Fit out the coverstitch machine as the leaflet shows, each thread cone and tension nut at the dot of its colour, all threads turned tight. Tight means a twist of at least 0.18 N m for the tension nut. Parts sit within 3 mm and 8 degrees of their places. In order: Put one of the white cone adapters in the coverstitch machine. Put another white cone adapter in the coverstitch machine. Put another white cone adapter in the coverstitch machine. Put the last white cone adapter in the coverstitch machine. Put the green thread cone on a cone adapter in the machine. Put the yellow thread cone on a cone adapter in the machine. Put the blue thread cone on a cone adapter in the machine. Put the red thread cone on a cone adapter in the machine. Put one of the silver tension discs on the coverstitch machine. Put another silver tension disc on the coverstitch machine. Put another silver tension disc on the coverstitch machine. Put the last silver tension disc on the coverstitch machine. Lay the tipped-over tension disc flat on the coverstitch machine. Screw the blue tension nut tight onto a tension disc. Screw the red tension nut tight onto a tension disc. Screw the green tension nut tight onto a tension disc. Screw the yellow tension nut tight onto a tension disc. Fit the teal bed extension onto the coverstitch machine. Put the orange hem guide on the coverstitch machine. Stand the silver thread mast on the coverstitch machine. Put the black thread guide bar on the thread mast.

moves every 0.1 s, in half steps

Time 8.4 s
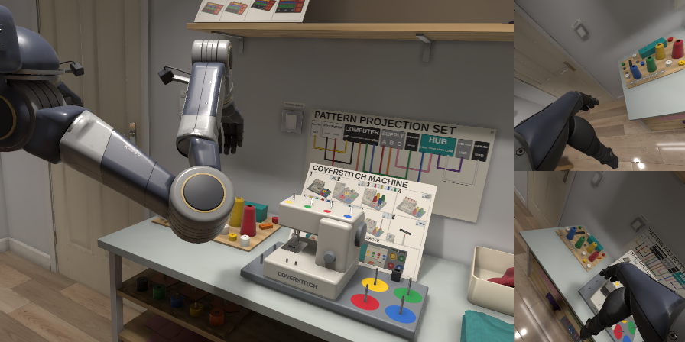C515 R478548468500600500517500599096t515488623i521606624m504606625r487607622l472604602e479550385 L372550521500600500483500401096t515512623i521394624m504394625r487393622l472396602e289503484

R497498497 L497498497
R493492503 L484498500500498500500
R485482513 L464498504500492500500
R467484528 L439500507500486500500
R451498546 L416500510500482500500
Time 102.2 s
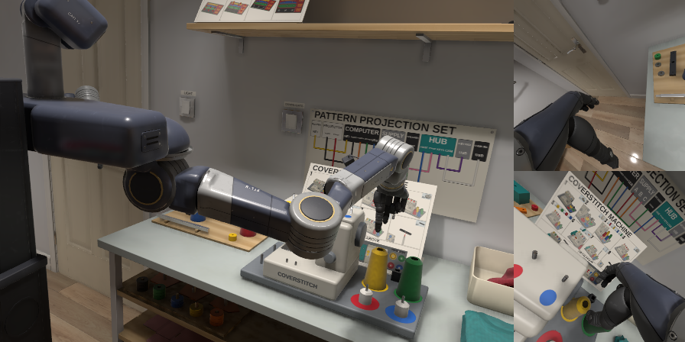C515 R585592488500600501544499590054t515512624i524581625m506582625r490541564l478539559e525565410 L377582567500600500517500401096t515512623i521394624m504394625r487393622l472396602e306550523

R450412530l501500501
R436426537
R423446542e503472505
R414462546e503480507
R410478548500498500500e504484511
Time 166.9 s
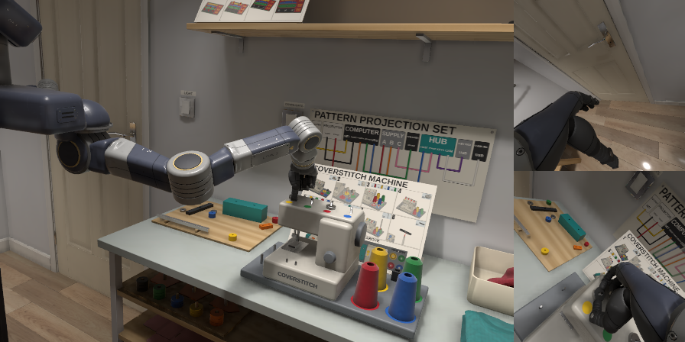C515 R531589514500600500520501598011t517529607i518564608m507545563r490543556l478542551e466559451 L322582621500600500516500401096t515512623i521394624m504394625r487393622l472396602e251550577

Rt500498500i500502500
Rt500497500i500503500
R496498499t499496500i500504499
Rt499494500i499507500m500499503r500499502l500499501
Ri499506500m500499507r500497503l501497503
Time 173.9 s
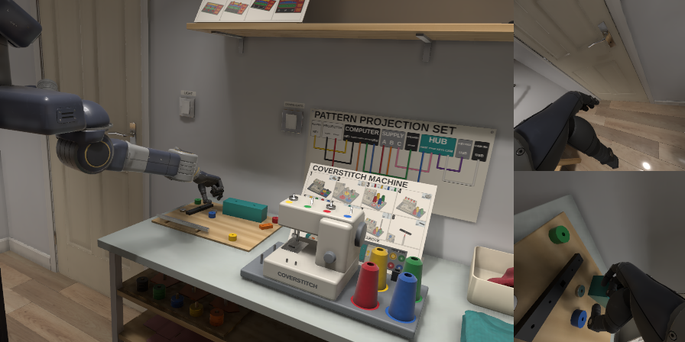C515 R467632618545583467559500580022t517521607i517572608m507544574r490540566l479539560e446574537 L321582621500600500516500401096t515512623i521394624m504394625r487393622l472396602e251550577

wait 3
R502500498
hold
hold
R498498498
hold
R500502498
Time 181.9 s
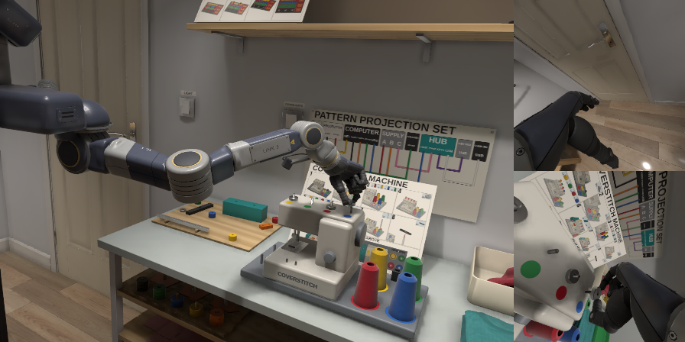C515 R568582491545583467559500581010t518528606i518563608m507544567r490542559l479540554e465557451 L322582621500600500516500401096t515512623i521394624m504394625r487393622l472396602e251550577

hold
R494496499
hold
hold
hold
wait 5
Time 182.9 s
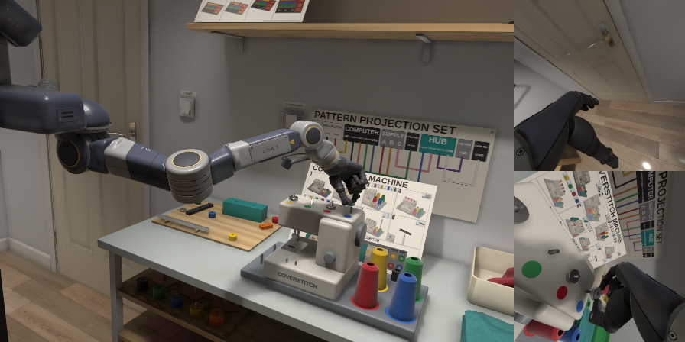C515 R568582491545583467559500581010t518528606i518563608m507544567r490542559l479540554e465557450 L322582621500600500516500401096t515512623i521394624m504394625r487393622l472396602e251550577

R498498500499500504500
R502500498495500513500
R504500499491500521500
R504502501489500522500
R502502502492500519500
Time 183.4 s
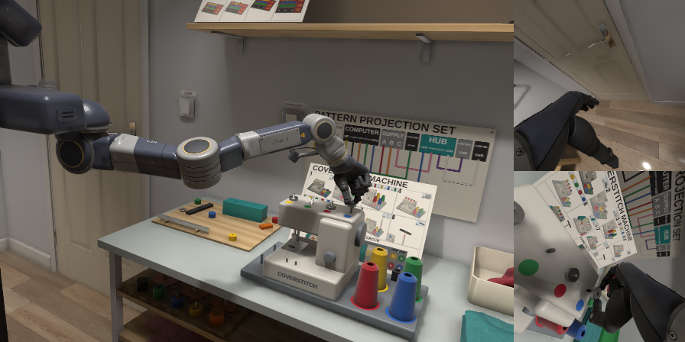C515 R568583491533586462558513580010t518528606i518563608m507544567r490542559l479540554e469552460 L322582621500600500516500401096t515512623i521394624m504394625r487393622l472396602e251550577

R500504500495500513500
R498506498496500507500
R498508498497500503500
R498510500
R498512500
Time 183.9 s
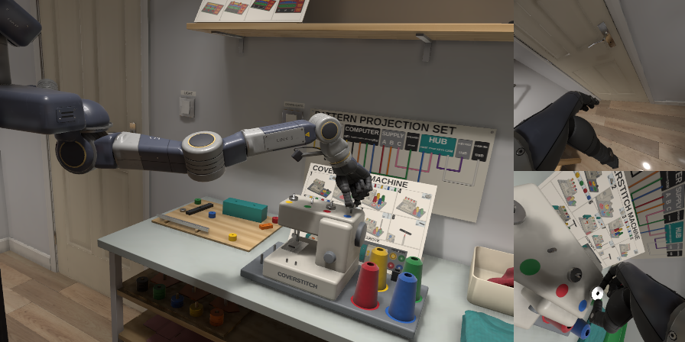C515 R569585491527587459557520580009t517529605i518561607m507544567r490542559l479540554e471550467 L322582621500600500516500401096t515512623i521394624m504394625r487393622l472396602e251550577

R498512500t500501501m500500501r500500501l500500501
R498510502t500501500i500498499
R498508502t501500500i500499500
R496506499t500497500i499504500m500500503r500500502l500500502
Rt500494500i499510501m500500505r500498503l501498503
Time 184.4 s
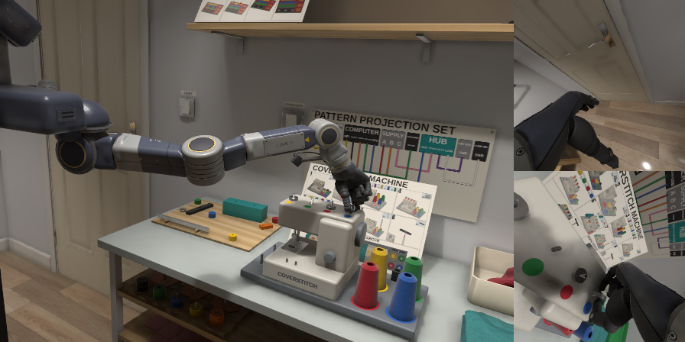C515 R569588491527587459557520580011t517527606i518562607m507544569r490542561l478540556e471552466 L322582621500600500516500401096t515512623i521394624m504394625r487393622l472396602e251550578

R498498500t499493502i498512501m500500505r500499504
Rt500495500i499511501m499500504r500499503l501499503
Ri499508501r500500502
Rt500499499i499506501m500500501r500500502
Ri499505501
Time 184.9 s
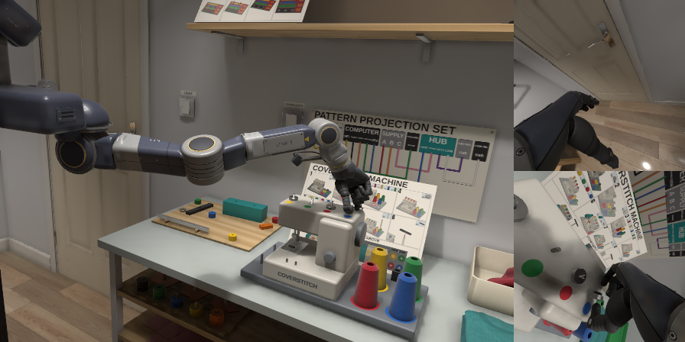C515 R569588491527587459557520580023t517521606i517573607m506543574r490540566l479539559e471552466 L322582621500600500516500401096t515512623i521394624m504394625r487393622l472396602e251550577

hold
R496494501
R492480507i500502501
R482468518i500499500
R465466539i501497500
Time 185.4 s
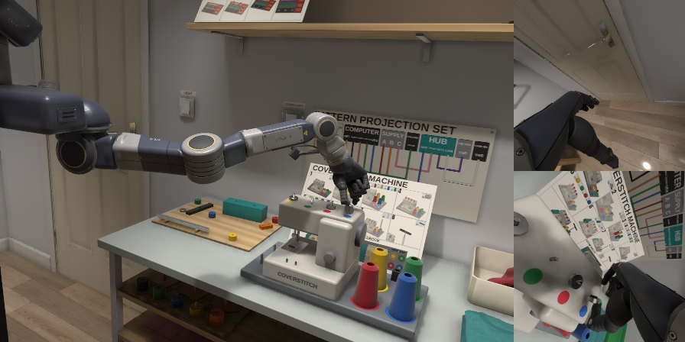C515 R566584495527587459557520580024t517521606i516576608m506544574r490540566l479539559e471551466 L322582621500600500516500401096t515512623i521394624m504394625r487393622l472396602e251550577

R449474556502500502500i500496500e497492485
R437484572503500503500e494496482
R429494579505500503500e495504485
R427502580505500505500e500508498
R428508576507500506500e500510500
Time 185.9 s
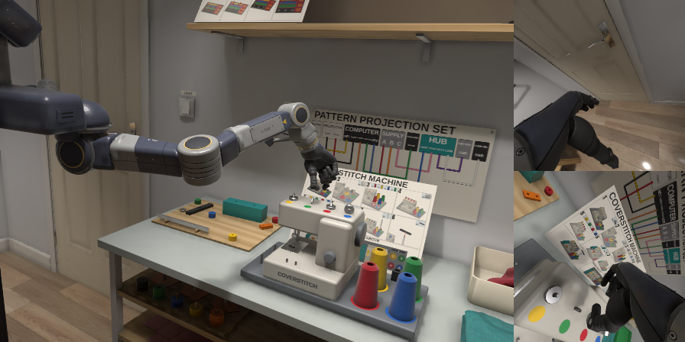C515 R548582516525589462556519581022t517521606i517572608m506544574r490540566l479539559e469551461 L322582621500600500516500401096t515512623i521394624m504394625r487393622l472396602e251550577

R426512576507500506500e501512504
R424514573507500506500e503510507
R424516573509500506500e504512511
R423520571509500506500e505514513
R421524569509500506500e504516517
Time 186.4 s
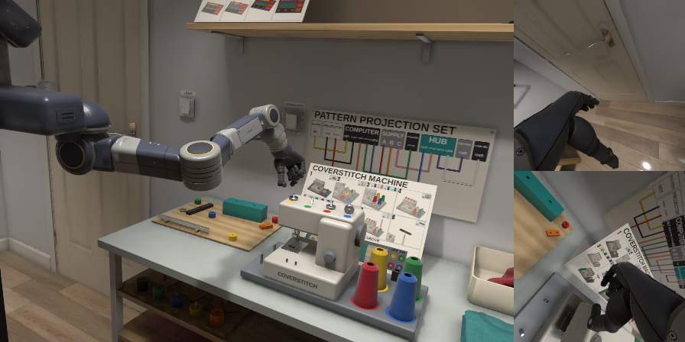C515 R527587537520593469555515582022t517521606i517572608m506544574r490540566l479539559e470554463 L322582621500600500516500401096t515512623i521394624m504394625r487393622l472396602e251550577

R423522569509500506500
R422524567509498506500
R422526567509498506500
R422528565509500506500e505516532
R420530564509500506500e505512534
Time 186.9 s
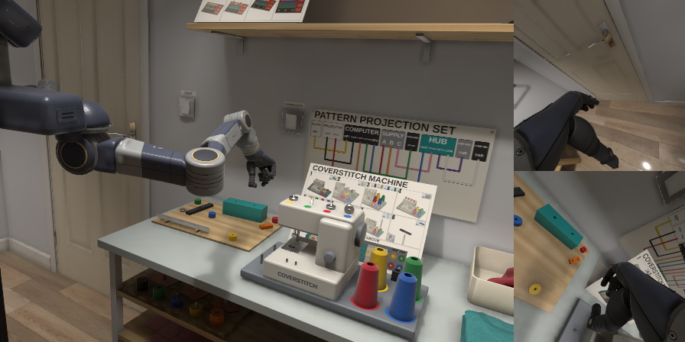C515 R505595556515596477554511583022t517521606i517572608m506544574r490540566l479539559e471560469 L322582621500600500516500401096t515512623i521394624m504394625r487393622l472396602e251550577

R423530563509500506500
R423530563509500506500
R422530565509498506500
R424532565509498506500e500522547
R424532565509500506500e499516553
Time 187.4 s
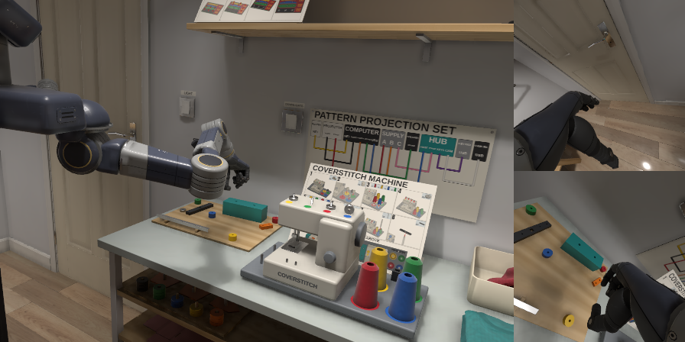C515 R486603573510598485553508585022t517521606i517572608m506544574r490540566l479539559e472566481 L322582621500600500516500401096t515512623i521394624m504394625r487393622l472396602e251550577

R422532565509500506500e496520554
R422530565509500506500e493520558
R423530563509500506500
R424530565509500504500
R422530565507498504500
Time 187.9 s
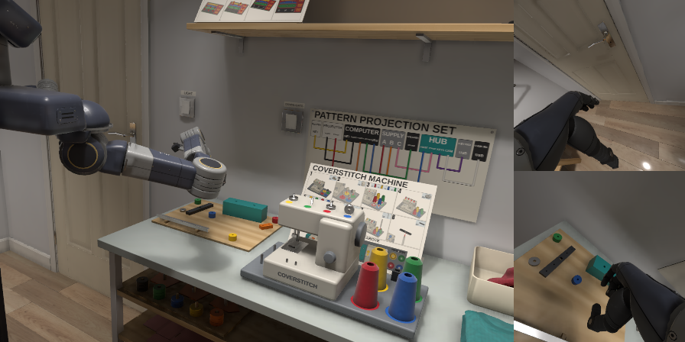C515 R464613592505600493553504585022t517521606i517572608m506544574r490540566l479539559e469572497 L322582621500600500516500401096t515512623i521394624m504394625r487393622l472396602e251550577

R422530565507498504500e477518567
R425532563507500504500e473514568
R425534563507500504500e468516569
R425538561505500503500e465518566
R430544556505500503500e459520563
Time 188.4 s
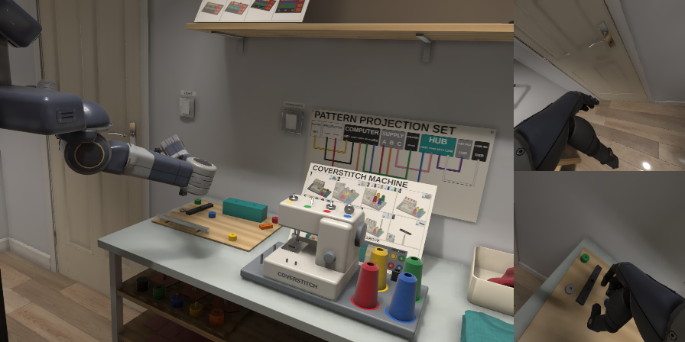C515 R441624612501600498552501585022t517521606i517572608m506544574r490540566l479539559e461576516 L321582621500600500516500401096t515512623i521394624m504394625r487393622l472396602e251550577

R445548545
R467544528
R483532511
R496514501
R500502498
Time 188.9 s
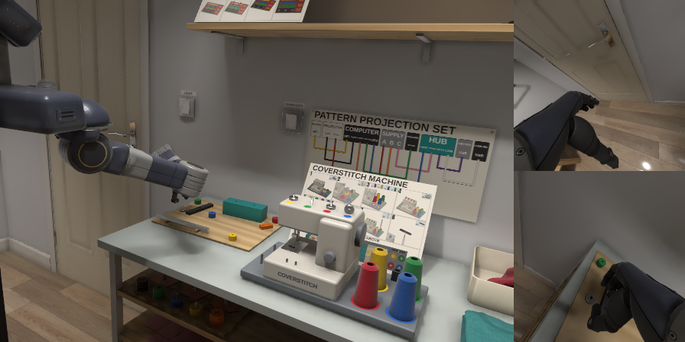C515 R434633618500600500552500585022t517521606i517572608m506544574r490540566l479539559e455581523 L321582621500600500516500401096t515512623i521394624m504394625r487393622l472396602e251550577

hold
hold
hold
hold
R503500497
hold
hold
R500498498
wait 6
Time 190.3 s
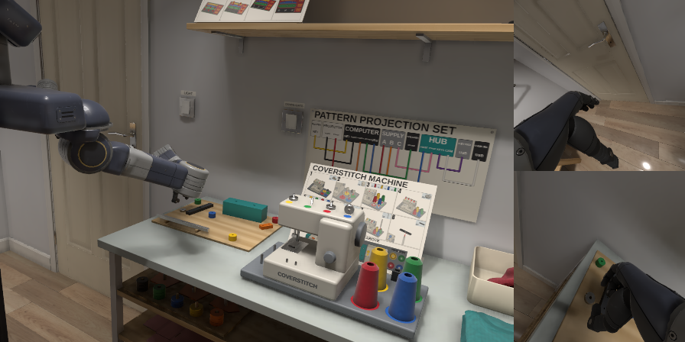C515 R434633618500600500552500585022t517521606i517572608m506544574r490540566l479539559e455581523 L321582621500600500516500401096t515512623i521394624m504394625r487393622l472396602e251550577

R502514498
R504530499
R502536498
R498536498e494512501
R500532498e496510501
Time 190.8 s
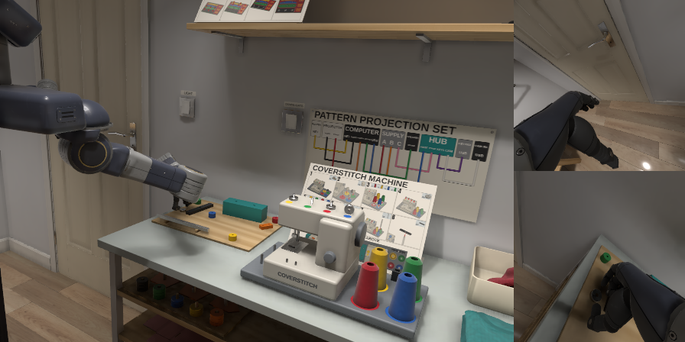C515 R435641618500600500552500586022t517521606i517572608m506544574r490540566l479539559e454584523 L321582621500600500516500401096t515512623i521394624m504394625r487393622l472396602e251550577

R500526498e494510501
R498514498
hold
hold
Rt500502500i500496500
Rt501510500i502488500
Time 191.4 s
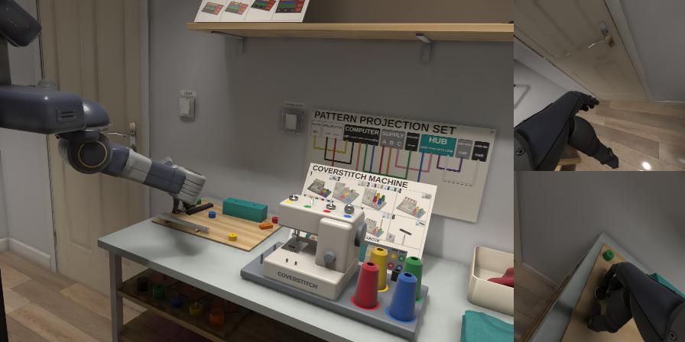C515 R435644618500600500552500585022t517521606i517572608m506544574r490540566l479539559e453585522 L321582621500600500516500401096t515512623i521394624m504394625r487393622l472396602e251550577

Rt501511500
Rt501510500i501495500
R500500498t500501500
Rt500497498i500497498m500500499r500500499l500501499
Rt500498498i501495498m500500497r500500497l500500497
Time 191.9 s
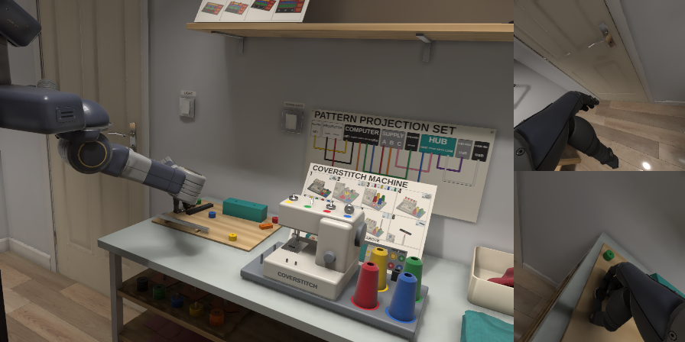C515 R435644618500600500552500585012t517527607i518564608m506544574r490540566l479539559e453585522 L321582621500600500516500401096t515512623i521394624m504394625r487393622l472396602e251550577

Rl501500497
Rt500504499i500495499m500500497r500500497l501500497
Rm500500497r500500497l501501497
Ri500496499m500500497
Rm500500497r500500497l500500498
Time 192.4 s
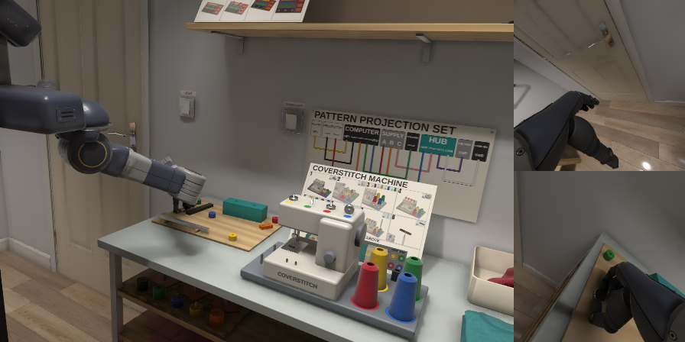C515 R435644618500600500552500586011t517527606i518563608m507544569r490540561l479540555e453585522 L321582621500600500516500401096t515512623i521394624m504394625r487393622l472396602e251550577

R503492497i501495498m500500497r500501497l500500498
R505482495m500500497l500500498
R508474492
R514468485m500500497r500501498l500501499
R530460468
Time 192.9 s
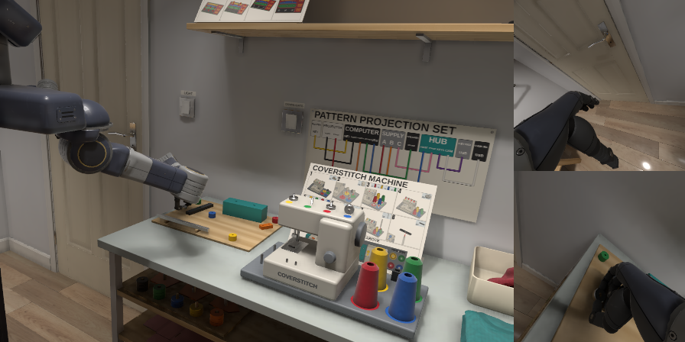C515 R437639616500600500552500585011t517527607i518563608m507544565r490541558l479540552e455584520 L321582621500600500516500401096t515512623i521394624m504394625r487393622l472396602e251550577

R545454453e537482453
R556452441t501503498m500501499r499501499l500501499e540480439
R564454434500498502500e538482429
R568458431e533484423
R568460431e527486424
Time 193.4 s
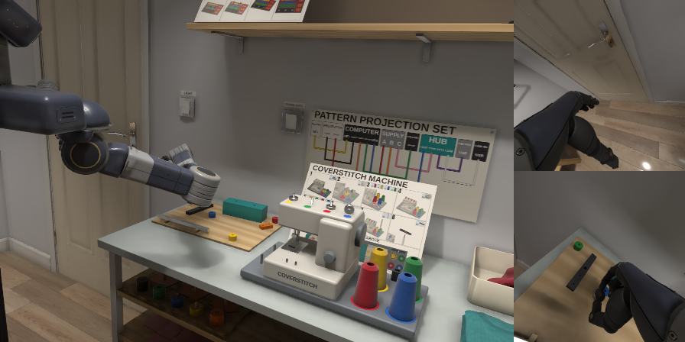C515 R451628602500600500551500586011t518528607i518563608m507545563r490542557l478541551e466579502 L321582621500600500516500401096t515512623i521394624m504394625r487393622l472396602e251550577

R567460431e521486425
R567460431e516484426
R567460431500498500500e512480429
R567458431
R567456431
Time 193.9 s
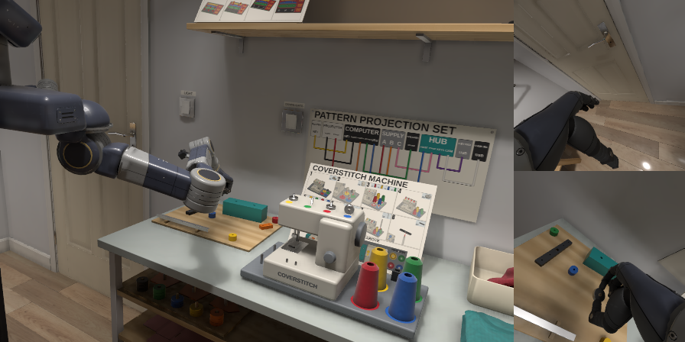C515 R470617583500600500551500586011t518528607i518563608m507545563r490542556l478541551e470575480 L322582621500600500516500401096t515512623i521394624m504394625r487393622l472396602e251550577

R567456431
R566456433e498476444
R566456433498498500500
R566452433
R564452434
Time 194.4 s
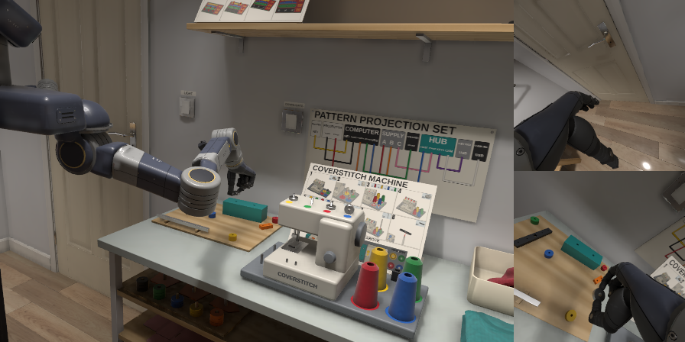C515 R491603562500600500550500587011t518528607i518563608m507545563r490542556l478541551e468570464 L322582621500600500516500401096t515512623i521394624m504394625r487393622l472396602e251550577

R564452434e492480461
R566452435500498500500e493474466
R566454435
R566456433
R567460431
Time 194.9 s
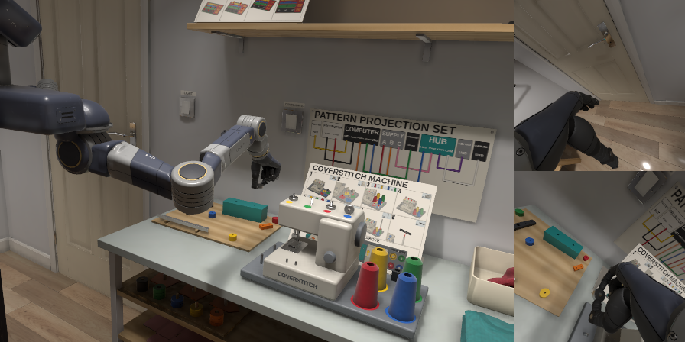C515 R508592546500600500549500587011t518528607i518563608m507545563r490542556l478541551e466565455 L322582621500600500516500401096t515512623i521394624m504394625r487393622l472396602e251550577

R565464428e497478485
R565466426
R566470424
R564476424500498500500
R564482422e502482502
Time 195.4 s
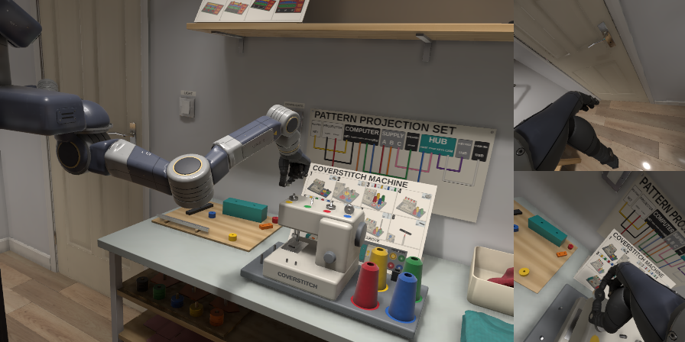C515 R527583526499600500549500587011t518528607i518563608m507545563r490542556l478541551e466560452 L322582621500600500516500401096t515512623i521394624m504394625r487393622l472396602e251550577

R562488424e503478505
R557494429e502482509
R541504446e502490509
R526510465
R512508482
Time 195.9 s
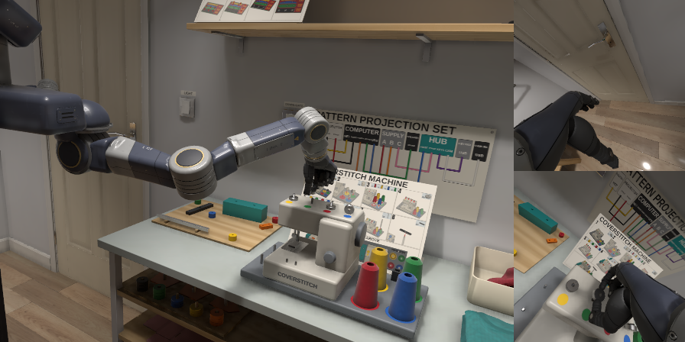C515 R542582508499600500548500588011t518528607i518563608m507545563r490542556l478541551e467556454 L322582621500600500516500401096t515512623i521394624m504394625r487393622l472396602e251550577

Rt499502498r500501499
hold
hold
hold
hold
R496498499
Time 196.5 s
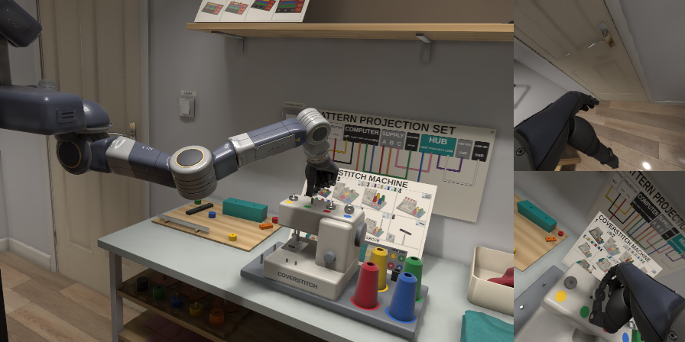C515 R543583507499600500548501588011t517528607i518563608m507545563r490543556l478541551e467556454 L322582621500600500516500401096t515512623i521394624m504394625r487393622l472396602e251550578

R494498501
hold
hold
hold
R498500500
R498504500
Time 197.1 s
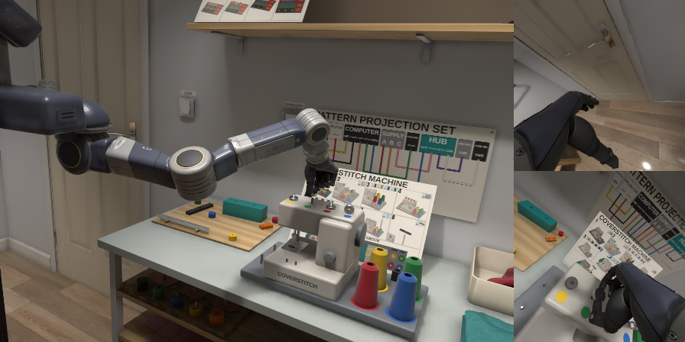C515 R543583507499600500548501588011t517528607i518563608m507545563r490543556l478541551e467557454 L322582621500600500516500401096t515512623i521394624m504394625r487393622l472396602e251550578

R496508499
R496508499
R496508499
R496496499
hold
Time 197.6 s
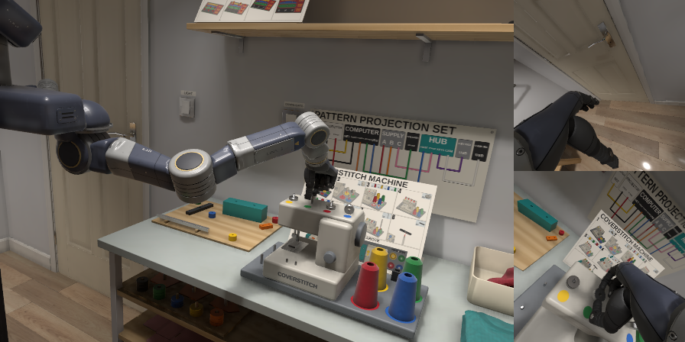C515 R543585507499600500548500588011t517528607i518563608m507545563r490543556l478541551e467558453 L322582621500600500516500401096t515512623i521394624m504394625r487393622l472396602e251550578

hold
hold
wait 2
R498488500
R498480500
hold
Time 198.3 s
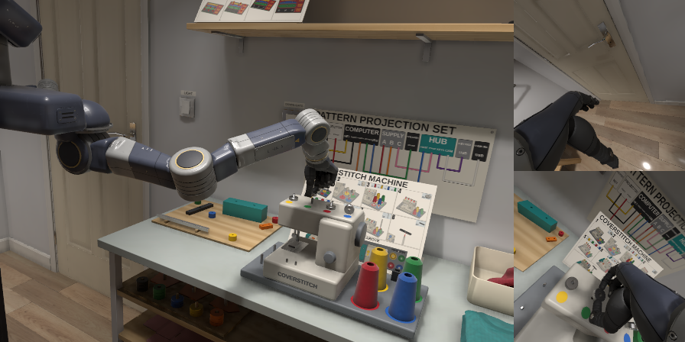C515 R543583507499600500548501588011t517528607i518563608m507545563r490543556l478541551e467557454 L322582621500600500516500401096t515512623i521394624m504394625r487393622l472396602e251550578

hold
hold
hold
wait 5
R497500497
R497506497
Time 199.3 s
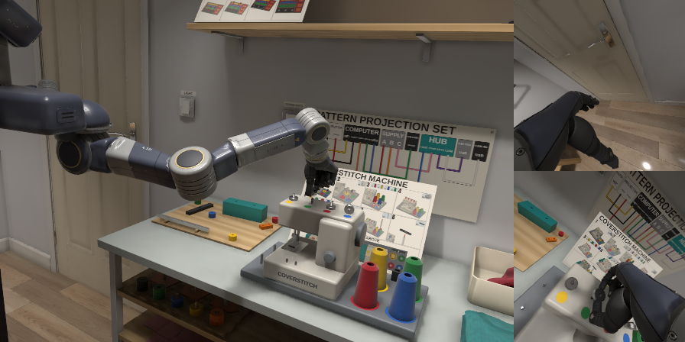C515 R543583507499600500548501588011t517528607i518563608m507545563r490543556l478541551e467557454 L322582621500600500516500401096t515512623i521394624m504394625r487393622l472396602e251550578

R498508498
R498508500
R498508500
R498510498
R497510497
